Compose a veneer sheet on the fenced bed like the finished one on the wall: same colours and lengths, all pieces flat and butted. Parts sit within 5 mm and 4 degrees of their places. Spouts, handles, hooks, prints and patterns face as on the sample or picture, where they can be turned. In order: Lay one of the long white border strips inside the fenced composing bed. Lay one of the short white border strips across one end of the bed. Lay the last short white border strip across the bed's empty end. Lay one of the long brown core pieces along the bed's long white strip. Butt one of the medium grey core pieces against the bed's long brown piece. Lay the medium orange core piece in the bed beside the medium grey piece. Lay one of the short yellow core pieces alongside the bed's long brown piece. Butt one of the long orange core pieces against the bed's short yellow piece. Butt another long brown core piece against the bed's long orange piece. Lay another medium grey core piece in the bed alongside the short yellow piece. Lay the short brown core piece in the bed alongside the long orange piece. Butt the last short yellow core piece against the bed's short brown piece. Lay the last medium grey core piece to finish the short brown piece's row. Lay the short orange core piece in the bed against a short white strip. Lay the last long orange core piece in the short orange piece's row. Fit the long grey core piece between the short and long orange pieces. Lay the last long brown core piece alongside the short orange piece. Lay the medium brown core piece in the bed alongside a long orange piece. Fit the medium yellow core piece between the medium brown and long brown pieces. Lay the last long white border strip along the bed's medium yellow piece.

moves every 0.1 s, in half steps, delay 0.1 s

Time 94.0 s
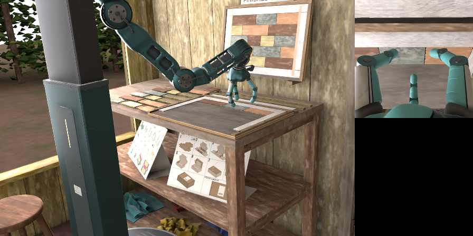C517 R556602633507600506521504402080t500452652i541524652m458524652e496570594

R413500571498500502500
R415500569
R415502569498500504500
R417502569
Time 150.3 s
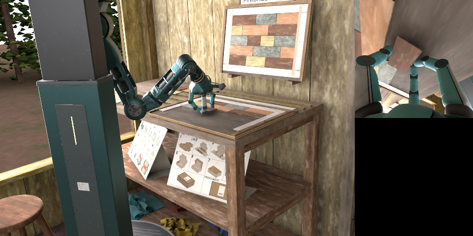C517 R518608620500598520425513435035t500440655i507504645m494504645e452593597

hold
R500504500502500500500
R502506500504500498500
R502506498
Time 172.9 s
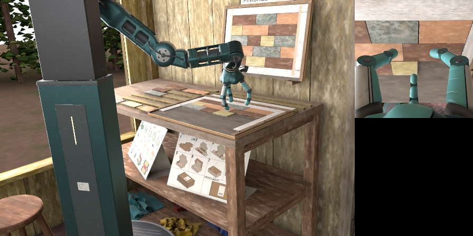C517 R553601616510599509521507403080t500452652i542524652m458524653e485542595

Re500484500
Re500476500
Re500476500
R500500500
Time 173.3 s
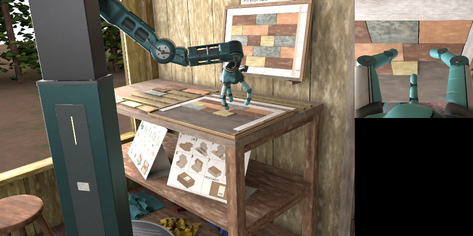C517 R553600616510599509521507403080t500452652i542524652m458524653e485539595

hold
hold
hold
R488500525498482498500
R476502554498462494500
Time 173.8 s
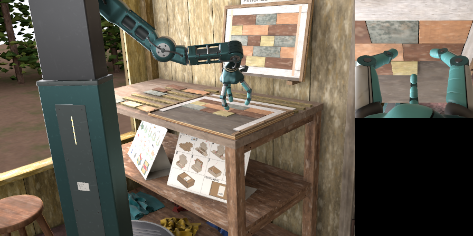C517 R553600616510599509521507403081t500452652i542524652m458524653e485538595

R461502583495442492500
R450502604493426491500
R447500615493416487500
R451496616495416482500
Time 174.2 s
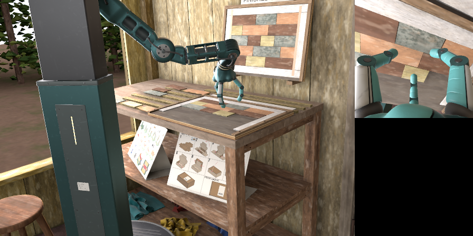C517 R545601631512599510557501418081t500452652i542524652m458524653e483539604

R464490619496422474500
R474488625497426466500
R474484625499428464500
R468482623499428464500
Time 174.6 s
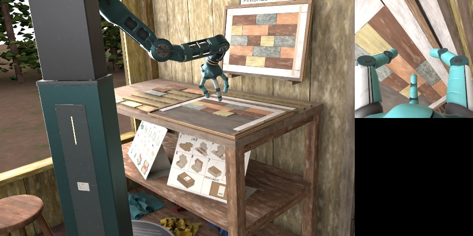C517 R537599657523596516592484464081t500452652i542524652m458524653e479540618

R457484618497428466500
R447486615495428468500
R435488610494426470500
R426490602494426470500
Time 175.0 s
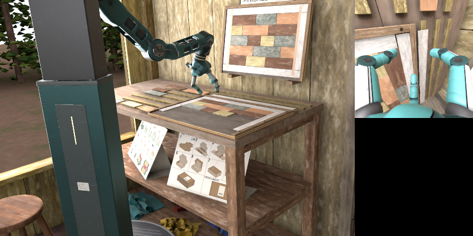C517 R529596683534589530591460515081t500452652i542524652m458524653e471541630

R417492595492426473500
R411494588490426475500
R402496580486426477500
R396500573486426477500
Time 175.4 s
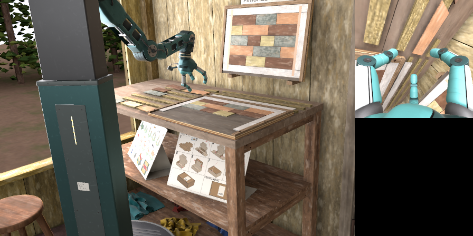C517 R511594704532585543560447560081t500452652i542524652m458524653e461542640

R391504563484426479500
R386506551482426481500
R381508542480426482500
R378510532478426482500
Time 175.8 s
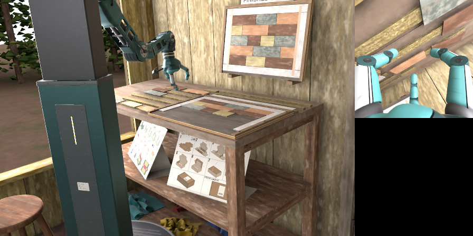C517 R488594717520586547510450586081t500452652i542524652m458524653e449543646

R375512522477426484500
R373512512475428486500
R374514500475428488500
R375516490473430488500
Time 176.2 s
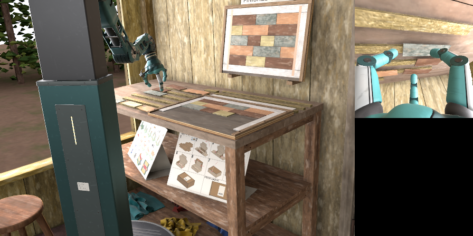C517 R461597722507592539457467584081t500452652i542524652m458524653e435544650

R378516478469432488500
R379516468467432491500
R382516457465434493500
R390516455467440495500
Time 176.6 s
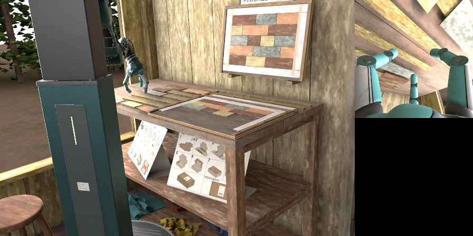C517 R435600717500598520418488556081t500452652i542524652m458524653e422545650

R405514472476456496500
R423512494484474497500
R447508512492488499500
R469504517
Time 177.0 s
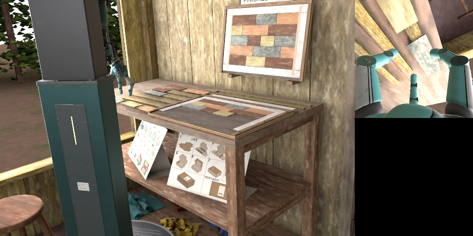C517 R414604710500600501404500527081t500452652i542524652m458524653e412544650

R487500511
hold
R500500500
R500500500
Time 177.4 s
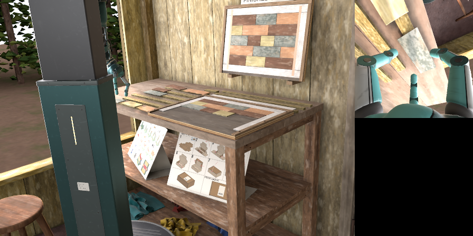C517 R410604712500600500403501526081t500452652i542524652m458524653e409541653

hold
hold
R500514500
R498528498500502502500
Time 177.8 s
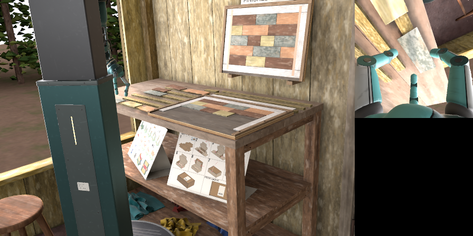C517 R410604713500600500403500526081t500452652i542524652m458524653e409541653

R498530498
R498524498
R500514500
hold
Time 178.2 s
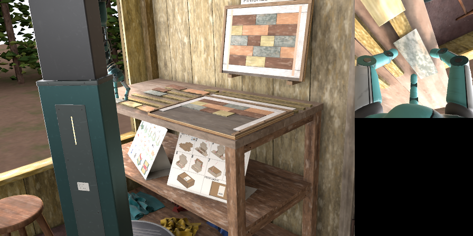C517 R409610712499600500404500527081t500452652i542524652m458524653e409540654

hold
hold
Rt500506500i495497500m505497500
Rt500511500i490494500m510494500
Rt500503500i496498500m504498500
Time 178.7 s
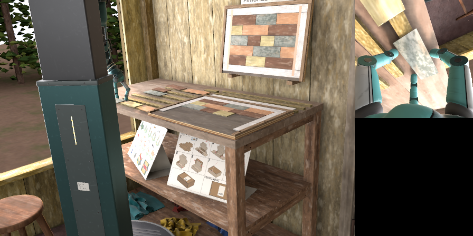C517 R409610712499600500404499527076t500455652i540523652m460523653e409540654

Rt500503499i495497499m505497499
R500494500t500504499i492496499m505497499
R500484500
R512472499
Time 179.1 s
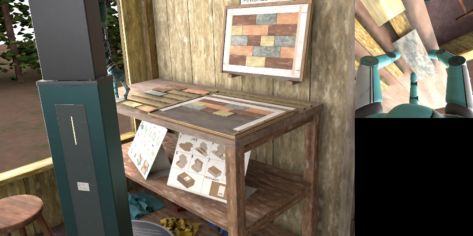C517 R409609712499600500404499527068t500459652i538522652m464521652e409540654

R534462497i493496499
R559466487502500500500
R580478473504500500500
R593490458506500500500
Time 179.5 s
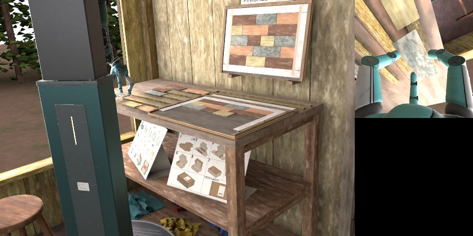C517 R418603711500600501404499526067t500459652i538522653m465520652e413543651

R598494452506502498500
R600498450504502498500
R598498450504500498500
R598500450504500496500
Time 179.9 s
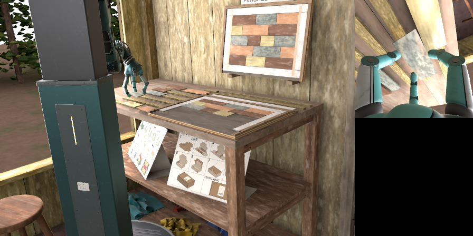C517 R439601701500600505404499527067t500459652i538522653m465520652e422552639

R596498448504502496500
R596498446504502496500m504499499
R596498444m504499499
R594500442502500496500m504499499
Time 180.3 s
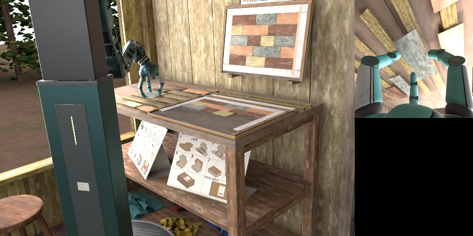C517 R460601690502600508404500528067t500459652i538522653m465520652e429557628

R591500440500500494500m504499500
R589500439500502494500m504500500
R589498435m504500500
R587500431500502496500m504500499
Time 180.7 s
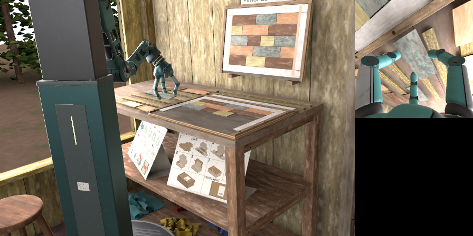C517 R480601677505600508404502528067t500459652i538522653m464521653e433560620

R585500431498500496500m504500499
R583500429498500496500m504500499
R580498427498502496500m504500499
R578500423496502496500t500502500i493495499m504500500
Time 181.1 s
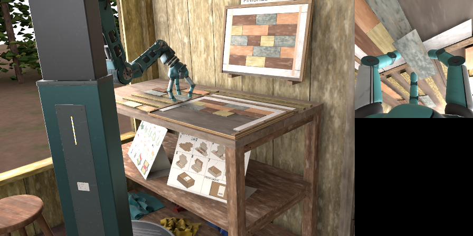C517 R498601662506600507404504529067t500459652i538522653m465520652e437561614

R576500422m504500500
R574500420496500498500m504500500
R573500416m505500499
R571502414496502500500i493495498m505500499
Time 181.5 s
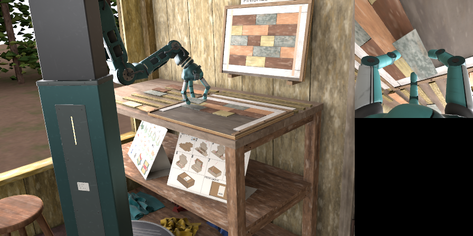C517 R516601643507600505404506529068t500459652i538522653m464521653e442560610

R569502414496502500500i493495498m504500499
R567502414496502502500t500503500i493496499m504497499
R567500412496500502500
R565498410496500502500
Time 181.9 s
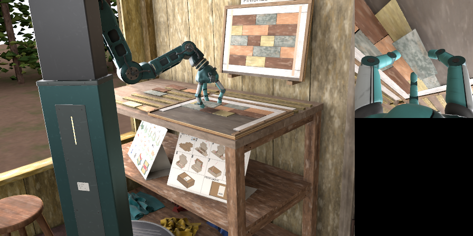C517 R529601627505600502405504530067t500459652i538522652m465520652e448559608

R565498410496502504500
R565500412498502504500
R565500412498500504500
R562504419498500504500
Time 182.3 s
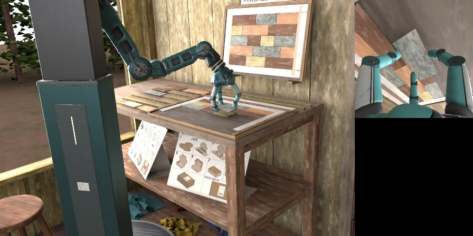C517 R543602608502600501405501530067t500459653i538522653m465520652e459555604

R559512433
R548520452
R534524471
R519522484
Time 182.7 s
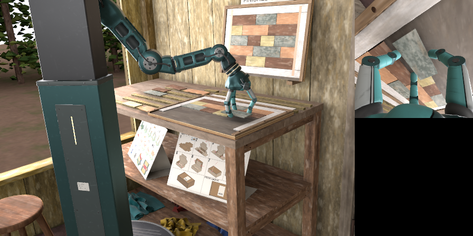C517 R555605595500600501405500530067t500459653i538522653m465520652e471549599

R505514494
R500508500
hold
R500502500500500500500
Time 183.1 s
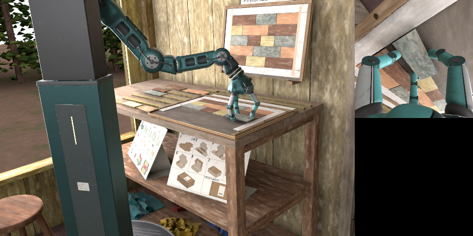C517 R556608594500600500405500530067t500459653i538522653m465520652e473548598

hold
R500500500
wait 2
Rt500502499i494496499m503498499
Rt500499500i497498500m500500499
Rt500496500i501500500m496502500
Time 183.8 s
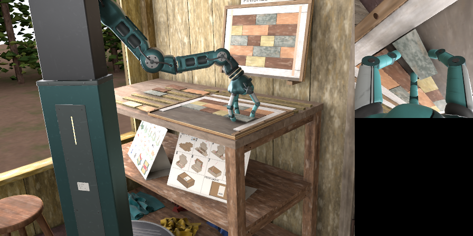C517 R556608594500600500405500530067t500459652i538522653m465520652e473548598

Rt500495500i502501500m495503501
Rt500495500
Rt500497500
Rt500499500
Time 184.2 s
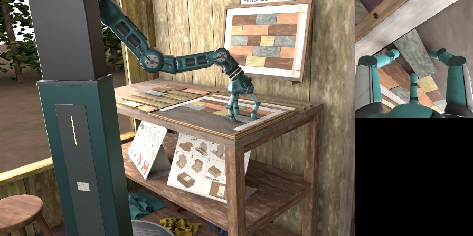C517 R556608594500600500405500530076t500454652i540523653m460523653e473548598

hold
R498498500504500496500
R498494498511500487500
R502494502513500487500
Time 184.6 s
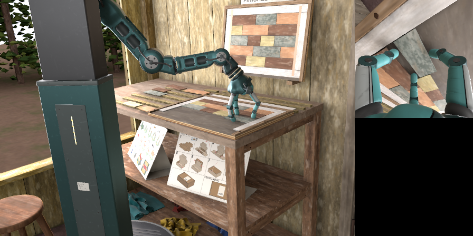C517 R556607594502600502405502530076t500453653i540523653m460523653e473548598

R513496511507500491500
R520498518
R522500520
R517502515
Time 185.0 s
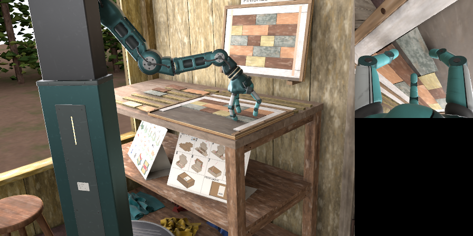C517 R559607596508599507405505531077t500453653i540523653m460523653e471549597

R509500507
hold
hold
R492490501t500498500i502501500m498501500
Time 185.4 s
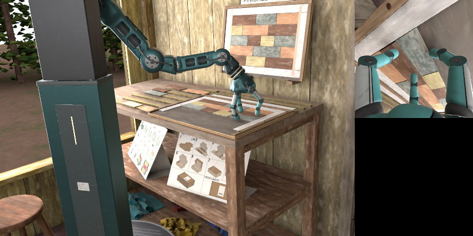C517 R560607598508599507405505530077t500453653i540523653m460523653e473548598

R482480505
R459474519
R437474535500502502500
R418484547
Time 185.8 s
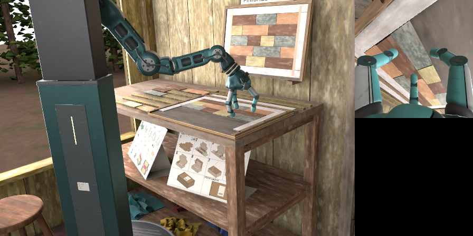C517 R552602601508599507405505531080t500452652i542524653m458524653e466552600

R408494556498502502500
R403502560498500504500
R405502560498500504500
R404502558498502504500
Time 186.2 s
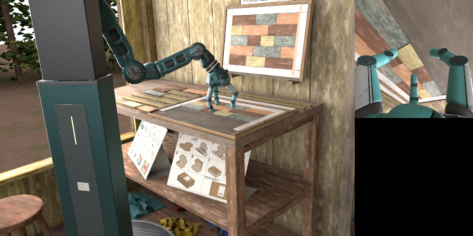C517 R535601612507600506405504532080t500451652i542524653m458524653e453558602

R404504558498502504500
R402504558498502504500
R404504558498500504500
R404502558498500504500
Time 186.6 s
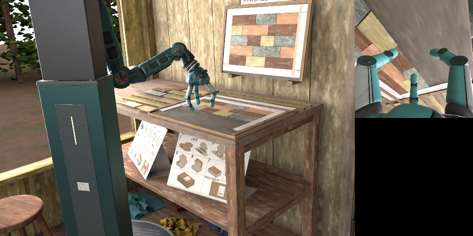C517 R514602624505600504406503533080t500451652i542524653m458524653e438562603

R404502558498502504500
R404502558498502504500
R405504560498502504500
R407504560498502504500
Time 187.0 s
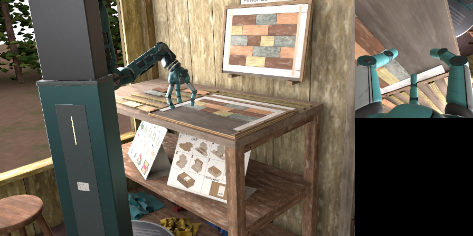C517 R494602636503600502406502534080t500451652i542524653m458524653e427563600

R405504560498500504500
R405504560498500504500
R406504558498502506500
R414506553
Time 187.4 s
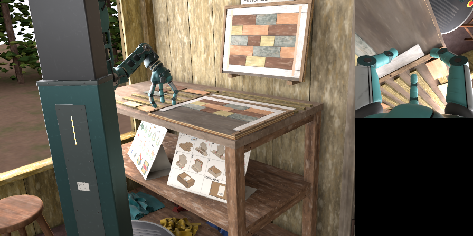C517 R473603648502600500406502535081t500451652i542524653m458524653e425563598

R426510546
R447508534
R468502521
R485500511
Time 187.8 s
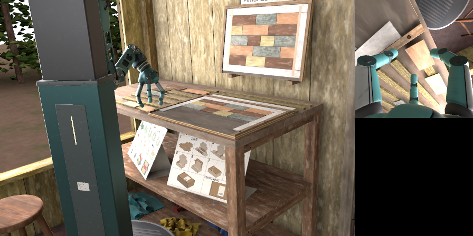C517 R459604656501600500406501535081t500451652i542524653m458524653e425563601

R494500504
hold
hold
R500514500
R500528500
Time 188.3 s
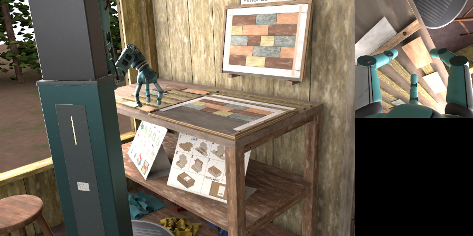C517 R458604657500600500406500535081t500451652i542524653m458524653e425563601

R500532500
R500526500
R500516500
hold
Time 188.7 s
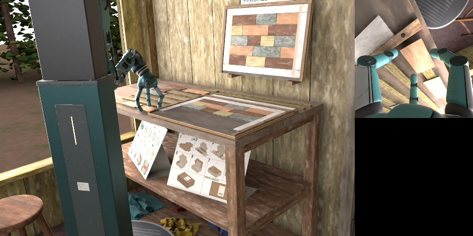C517 R458610657500600500406500535080t500452652i542524653m458524653e425563600

hold
hold
Rt500505500i495497500m505497500
Rt500511500i490494500m510494500
Rt500503499i496498499m504498499
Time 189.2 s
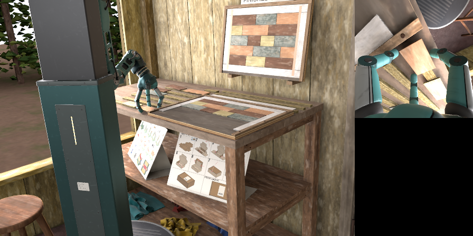C517 R458610657500600500406500535075t500455652i540523653m460523653e425563600

Rt500503499i495497499m505497498
R500494500i494497499
R500484500t500505500i493496499m506497499
R509472493
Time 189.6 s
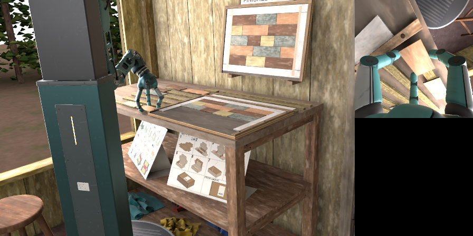C517 R458610657500600500406500535068t500458652i538522652m464521652e425563600

R524462480
R545464462
R564476445
R575490436500498498500
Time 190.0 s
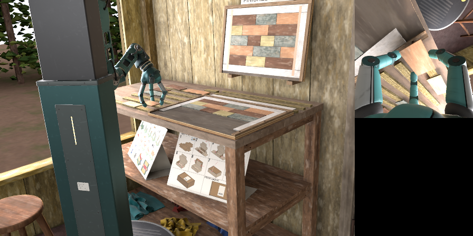C517 R467602650500600501406499535066t500460652i538522653m466519652e424563598

R581496431
R583498431
R583498429502498498500
R585500429502498496500
